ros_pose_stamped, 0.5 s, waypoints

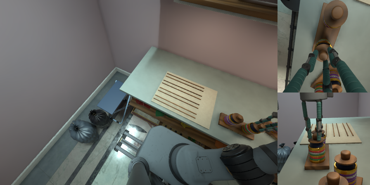R 478 -391 133, 0 0 -100, 52 85 0, 35. Base. Camera -3 201 788, 43 24 -87, 49 -87 0
pose: {position: {x: 0.4785, y: -0.3913, z: 0.1332}, orientation: {x: -0.270, y: -0.963, z: 0.002, w: 0.001}}
gripper: {position: 0.0355}
base: {forward: 0.0000, left: 0.0000, turn_left: 0.000}

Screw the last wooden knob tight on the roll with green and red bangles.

pose: {position: {x: 0.4789, y: -0.3910, z: 0.1334}, orientation: {x: 0.269, y: -0.963, z: 0.000, w: 0.003}}
base: {forward: 0.0000, left: -0.0001, turn_left: 0.000}
